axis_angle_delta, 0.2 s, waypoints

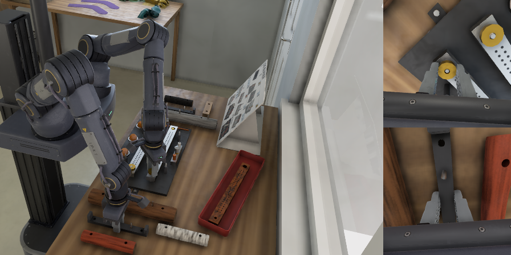R 391 -377 1, 0 1 -100, 0 -100 -1, 22. L 428 -145 44, 0 0 -100, -69 72 0, 27. Base. Camera 686 -1027 910, -12 80 -58, 97 21 9

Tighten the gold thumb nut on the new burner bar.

right position: 0.0 0.0 0.1; rotation: 0.67 0.73 -0.14 0.1; gripper: 0.0
left position: 0.0 -0.1 0.0; rotation: -0.01 0.02 -1.00 29.8; gripper: 0.0
base: 0.0 0.0 0.0
